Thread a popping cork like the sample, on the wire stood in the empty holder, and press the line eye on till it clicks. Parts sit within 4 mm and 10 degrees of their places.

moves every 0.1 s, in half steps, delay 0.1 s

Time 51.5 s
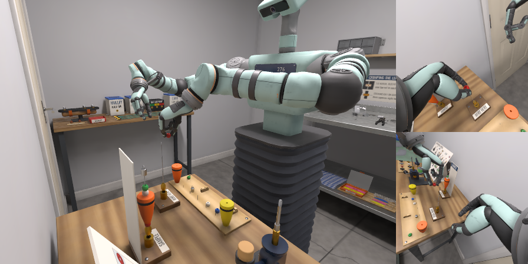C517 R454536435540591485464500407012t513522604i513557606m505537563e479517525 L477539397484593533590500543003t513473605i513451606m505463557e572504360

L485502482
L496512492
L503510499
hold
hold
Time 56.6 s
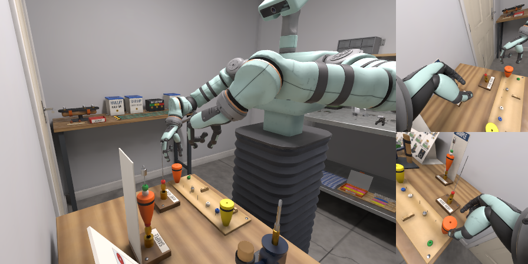C517 R480571425527594477435500424031t513509604i513569606m505537563e490540527 L504536364500591542600500499012t513478604i512444605m505464562e600503346

hold
hold
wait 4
R501498503 L502496505
hold
L501498503
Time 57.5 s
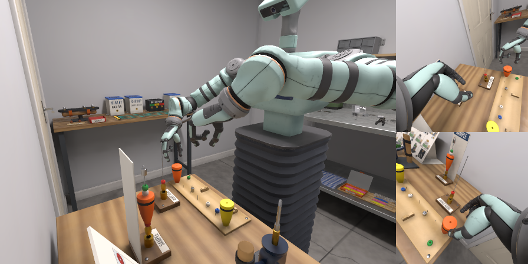C517 R480571425527594477435500424031t513509604i513569606m505537563e490540527 L504536364500591542600500499012t513478604i512444605m505464562e600503346

hold
hold
R505512498
R509528493
R511530493
R510528495
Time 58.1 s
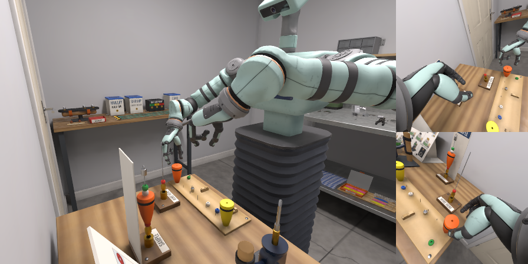C517 R481575424527594477435500424031t513509604i513569606m505537563e492542526 L504536364500591542600500499012t513478604i512444605m505464562e600503346

R508520496
R505514498
hold
hold
hold
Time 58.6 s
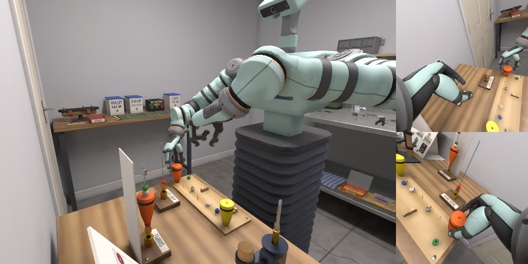C517 R482580423527594477435500424031t513509604i513569606m505537563e493544525 L504536364500591542600500499012t513478604i512444605m505464562e600503346

R499498502t500506500i500495500
hold
R499496502i500495500
Rt500504500i500494500
Rt500504500i500494500
Rt500504500i500494500
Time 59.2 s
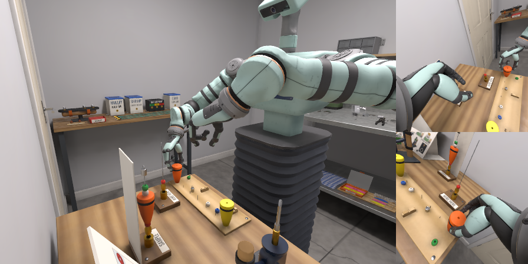C517 R481580423527594477435500424023t513515604i513563606m505537563e493544525 L504536364500591542600500499012t513478604i512444605m505464562e600503346

Rt500499500i500498500
Rt500504499i500495499m500500499
R502494501t501507499i501492498m500500497
R502482501i501493498
R501468503t500508499i501493499m500500497
